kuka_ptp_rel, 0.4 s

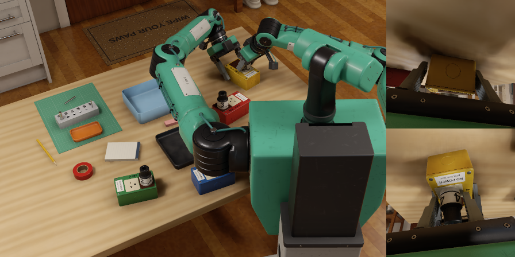R joints 83 5 -78 82 65 -75 34, 660 150 70, 37 33 -87, -67 74 0, 44. L joints 92 24 -107 47 -39 100 64, 684 182 20, -52 -46 -72, 67 -74 0, 83. Torso joints 472. Base. Camera -949 215 1242, 74 6 -67, 4 -100 -5

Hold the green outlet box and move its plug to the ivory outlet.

R: PTP_REL {A1 0.27, A2 0.18, A3 0.28, A4 0.48, A5 0.20, A6 -0.42, A7 0.19}
R: GRIP(52.5)
L: PTP_REL {A1 0.42, A2 0.15, A3 0.10, A4 0.09, A5 0.15, A6 0.48, A7 0.30}
L: GRIP(94.8)
SET_torso({t1 1.1})
